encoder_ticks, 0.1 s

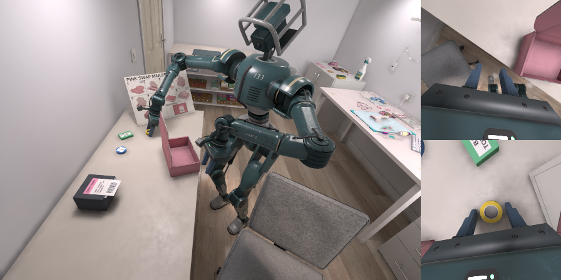R joints 81 56 -112 93 64 -51 62, 511 -331 835, 30 -6 -95, -20 -98 0, 61. L joints 85 53 -93 119 71 -77 56, 444 186 971, 26 -5 -97, -22 -98 0, 40. Torso joints 442. Base. Camera 792 647 1551, -48 -63 -61, -83 54 10
2973,2681,769,3111,2780,1470,2757,61,3010,2646,995,3398,2859,1172,2681,40,442,0,0,2048

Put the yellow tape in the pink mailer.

2973,2682,769,3111,2780,1470,2755,59,3010,2646,996,3398,2859,1172,2682,40,442,0,0,2048
